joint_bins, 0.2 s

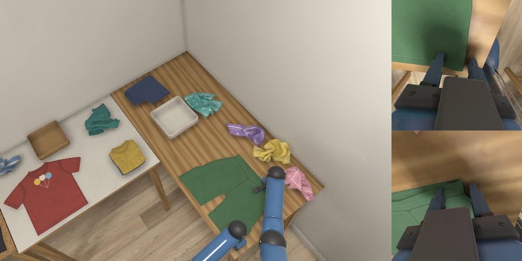R joints 11 36 49 0 -85 44, 624 -318 815, 0 0 -100, -82 -57 0, 50. L joints -49 18 77 0 -95 -6, 386 -138 814, 1 0 -100, -82 -57 -1, 50. Torso joints 713. Base. Camera 32 -41 2378, 52 5 -85, 1 -100 -5

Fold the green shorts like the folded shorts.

127 129 126 128 129 129 67 129 128 128 128 128 127 68 128 128 128 128
